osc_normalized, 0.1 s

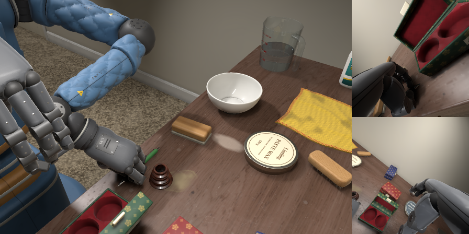R 597 -29 286, 0 0 -100, 100 0 0, 96, tips 17 -13 122, 29 106 124, 6 107 125, -18 107 121. L 570 140 2, 0 35 -94, -96 -25 -10, 0, tips 18 -35 107, 25 -54 108, 6 -44 73, -13 -40 65. Camera 921 -139 539, -48 60 -64, 79 61 -2

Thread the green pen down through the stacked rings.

[0.000, 0.000, 0.000, 0.000, 0.000, 0.000, -1.00, 0.000, 0.000, 0.000, 0.000, 0.000, 0.000, 0.000, 0.000, 0.000, 0.000, 0.000, 0.000, 0.002, 0.000, 0.033, -0.008, -0.002, 0.001, 1.00, 0.000, 0.000, 0.000, 0.000, 0.000, 0.000, 0.000, 0.000, -0.011, 0.000, 0.000, -0.011]
